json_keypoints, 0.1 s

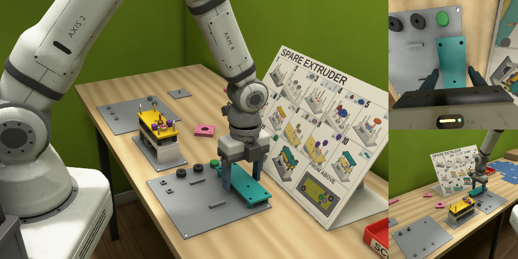R 267 -396 25, 0 0 -100, 59 -81 1, 73. Base. Camera -485 -404 568, 87 14 -48, 16 -99 0
{"arm": {"points": [267.0, -395.7, 145.0, 240.1, -358.7, 24.8, 294.6, -433.8, 25.3]}, "base": [0.0, 0.0, 0.000]}

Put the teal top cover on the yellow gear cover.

{"arm": {"points": [266.8, -395.5, 144.4, 251.7, -374.7, 24.3, 282.7, -417.4, 24.6]}}
